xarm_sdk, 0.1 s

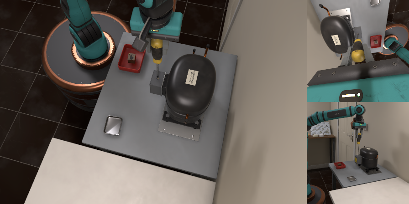R 648 -131 316, 0 1 -100, -89 -46 0, 31. Camera 876 -419 864, -24 27 -93, 79 61 -3
arm.set_servo_cartesian([647.7, -131.1, 316.1, -179.9, 0.5, -62.4])
arm.set_gripper_position(240)

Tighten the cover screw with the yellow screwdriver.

arm.set_servo_cartesian([647.5, -131.3, 311.8, -179.9, 0.5, -62.4])
arm.set_gripper_position(166)
